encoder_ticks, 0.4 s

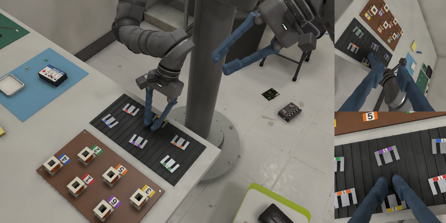R joints 33 1 -56 104 130 141 9, 494 39 31, 43 -6 -90, -13 -99 0, 10. L joints 28 49 1 141 -134 110 46, 433 200 308, 49 -57 -66, 19 -66 72, 25. Camera 911 340 748, -53 -31 -79, -52 86 0
2422,2059,1413,3226,3527,3653,2151,10,2369,2611,2062,3653,526,3303,2572,25

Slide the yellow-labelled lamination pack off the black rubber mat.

2400,2056,1417,3222,3526,3625,2162,10,2369,2610,2062,3653,526,3303,2572,25
